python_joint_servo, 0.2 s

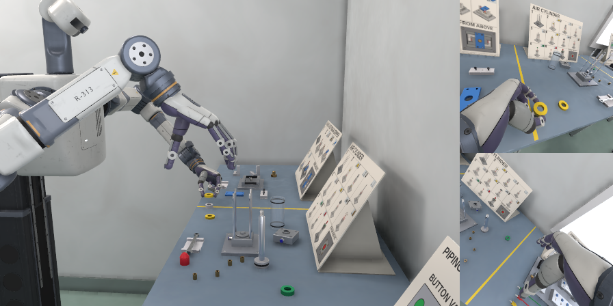R joints 54 73 -25 114 78 -88 22, 500 -371 337, 0 0 -100, 99 17 0, 96, tips 15 -12 123, 21 106 124, 4 106 125, -13 107 122, -28 104 102. L joints 35 88 -80 104 8 23 115, 416 337 52, -1 -77 -64, -100 1 0, 17, tips 15 -24 124, 15 -68 126, 6 -45 64, -10 -42 58, -21 -41 52. Torso joints 710. Base. Camera 629 -1146 517, -9 98 -20, 100 9 -1
right.servo_j([0.942, 1.269, -0.428, 1.986, 1.355, -1.536, 0.383])
right.gripper.move(0.096)
right.move_thumb(0.015, -0.012, 0.123)
right.move_index(0.021, 0.106, 0.124)
right.move_middle(0.004, 0.106, 0.125)
right.move_ring(-0.013, 0.107, 0.122)
right.move_little(-0.028, 0.104, 0.102)
left.servo_j([0.617, 1.537, -1.403, 1.813, 0.144, 0.394, 2.004])
left.gripper.move(0.017)
left.move_thumb(0.015, -0.024, 0.124)
left.move_index(0.015, -0.068, 0.126)
left.move_middle(0.006, -0.045, 0.064)
left.move_ring(-0.010, -0.042, 0.058)
left.move_little(-0.021, -0.041, 0.052)
torso.move(0.710)
base.move(0.000, 0.000, 0.000)

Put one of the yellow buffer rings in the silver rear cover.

left.servo_j([0.624, 1.536, -1.399, 1.826, 0.127, 0.378, 2.025])
left.gripper.move(0.002)
left.move_thumb(0.016, -0.031, 0.123)
left.move_index(0.016, -0.061, 0.124)
left.move_ring(-0.010, -0.041, 0.058)
